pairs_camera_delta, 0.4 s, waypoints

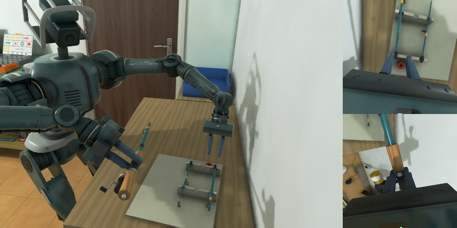R -95 131 697, 81 59 8, 59 -78 -23, 21. L 168 151 1043, -16 99 3, -95 -16 27, 30. Base. Camera 699, 3 -90 -44

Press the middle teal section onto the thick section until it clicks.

R: position x=+0 y=-1 z=+0 rotation rx=-0.2 ry=+0.0 rz=-0.1 grip=-21 | L: position x=+8 y=+7 z=-6 rotation rx=-0.1 ry=-4.3 rz=-2.2 | base forward=+0 left=+0 turn_left=+0.0
